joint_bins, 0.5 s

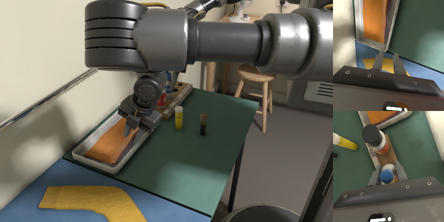R joints 80 39 -106 90 -44 3 66, 567 -205 90, 12 42 -90, 96 -28 0, 35. L joints 98 28 -123 114 -55 -25 75, 530 201 144, 35 -4 -94, -93 10 -35, 26. Torso joints 765. Base. Camera 198 786 685, 29 -77 -56, -94 -34 -1

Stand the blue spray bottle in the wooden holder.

122 126 127 122 132 128 123 56 128 128 128 128 128 128 128 61 128 128 128 128
